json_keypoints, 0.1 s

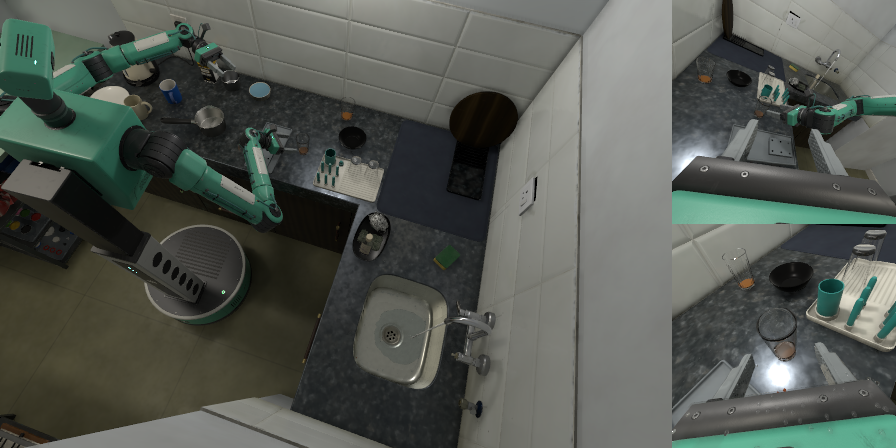R 520 -470 946, 53 -62 -57, -76 -65 -1, 81. L 646 -175 1174, -32 -89 -34, -93 22 30, 68. Base. Camera -412 -870 2223, 42 7 -91, 24 -97 4
{"right": {"points": [456.3, -395.1, 1014.1, 558.9, -437.4, 946.1, 482.0, -502.7, 945.5]}, "left": {"points": [684.0, -69.1, 1214.8, 605.2, -165.8, 1186.9, 687.1, -184.9, 1160.7]}, "base": [0.0, 0.0, 0.000]}

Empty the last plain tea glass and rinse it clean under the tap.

{"right": {"points": [479.8, -413.2, 996.5, 582.4, -455.4, 928.5, 505.5, -520.8, 927.9]}, "left": {"points": [684.6, -69.6, 1214.4, 605.8, -166.2, 1186.5, 687.6, -185.3, 1160.3]}, "base": [0.1, -0.2, 0.000]}
